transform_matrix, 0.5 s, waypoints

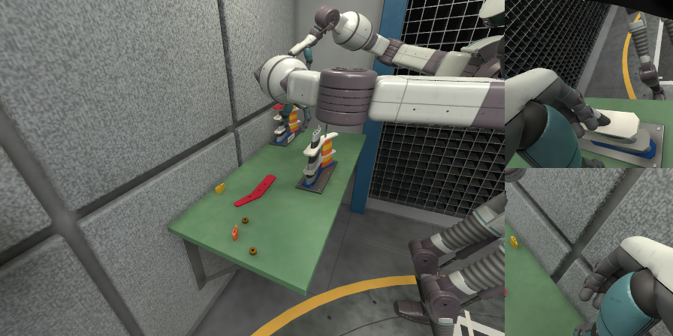R 714 -357 1266, 0 0 -100, 98 18 0, 30, tips 21 33 153, 33 83 155, 9 83 154. L 699 -121 1084, 4 1 -100, 90 44 4, 40, tips 21 -27 153, 34 -88 155, 9 -89 154. Base. Camera 579 820 1422, 29 -82 -49, -95 -29 -8
right matrix: -0.178 0.984 0.001 0.714 0.984 0.178 -0.003 -0.357 -0.003 0.001 -1.000 1.266; gripper: 0.030; thumb: 0.021 0.033 0.153; index: 0.033 0.083 0.155; middle: 0.009 0.083 0.154
left matrix: -0.441 0.897 0.038 0.699 0.897 0.441 0.007 -0.121 -0.010 0.038 -0.999 1.084; gripper: 0.040; thumb: 0.021 -0.027 0.153; index: 0.034 -0.088 0.155; middle: 0.009 -0.089 0.154
base: 0.000 0.000 0.000

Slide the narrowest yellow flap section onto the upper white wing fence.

right matrix: -0.178 0.984 0.002 0.713 0.984 0.178 0.000 -0.358 0.000 0.002 -1.000 1.266
left matrix: -0.895 0.445 0.023 0.780 0.446 0.895 0.013 -0.042 -0.014 0.022 -1.000 1.034
